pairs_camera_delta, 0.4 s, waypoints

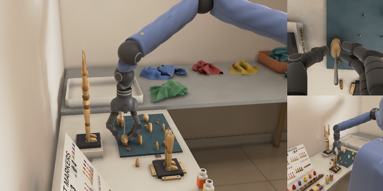R -81 162 1328, -3 92 39, 99 -4 16, 29, tips 0 -27 177, 15 25 178, -15 25 178. Camera 709, 2 -92 -39

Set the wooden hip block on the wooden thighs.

position x=+0 y=+12 z=+5 rotation rx=+0.0 ry=+0.0 rz=+0.1 grip=+1 thumb thumb_x=+0 thumb_y=+0 thumb_z=+0 index index_x=+0 index_y=+1 index_z=+0 middle middle_x=+0 middle_y=+0 middle_z=+0
